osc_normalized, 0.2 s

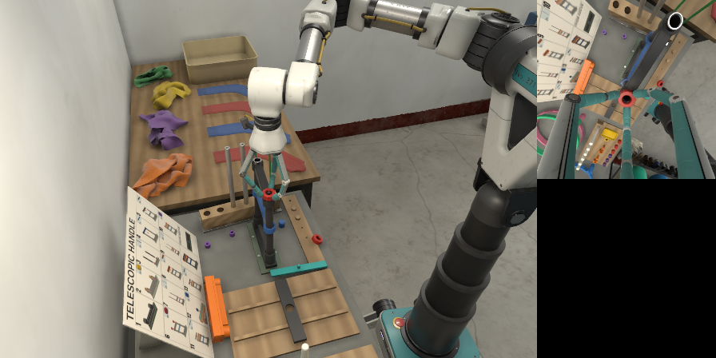R 552 -107 303, 0 0 -100, -99 -12 0, 28, tips 0 -20 198, 18 10 198, -17 11 199. Base. Camera 610 594 951, -6 -76 -65, -100 10 -2

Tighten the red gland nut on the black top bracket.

[-0.002, -0.001, 0.000, -0.001, 0.006, -0.652, 0.85, 0.000, -0.033, 0.011, 0.032, 0.030, 0.019, -0.040, 0.019, 0.016, 0.000, 0.000, 0.000]
